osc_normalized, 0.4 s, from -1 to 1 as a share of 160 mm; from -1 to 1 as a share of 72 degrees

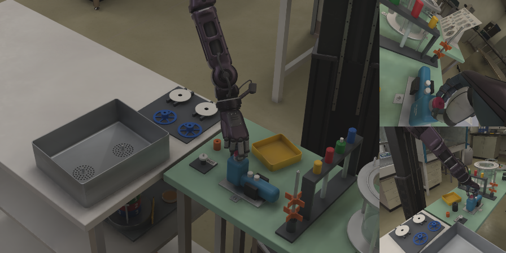R 456 -229 109, -1 0 -100, 82 57 -1, 18, tips 13 23 104, 20 54 105, 5 54 106, -8 33 50, -18 34 44. Base. Camera 1679 63 1164, -75 -26 -61, -32 95 -1

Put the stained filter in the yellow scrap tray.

[-0.001, 0.003, 0.088, 0.000, 0.000, 0.000, 0.94, 0.005, 0.025, -0.010, -0.002, -0.019, -0.004, 0.003, -0.013, -0.004, 0.001, 0.006, -0.010, -0.001, 0.007, -0.003, 0.000, 0.000, 0.000]
